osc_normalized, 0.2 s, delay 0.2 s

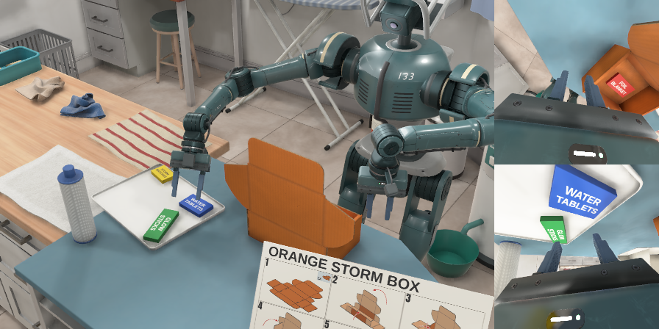R 660 -320 77, 58 28 -77, -53 84 -10, 59. L 517 212 172, 0 -1 -100, 45 -89 1, 32. Base. Camera 1574 720 1086, -63 -55 -55, -64 77 -4

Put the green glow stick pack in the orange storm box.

[0.192, -0.056, -0.047, 0.093, -0.066, -0.121, -0.08, 0.000, 0.000, 0.000, 0.000, 0.000, 0.000, 0.42, 0.000, 0.000, 0.000]
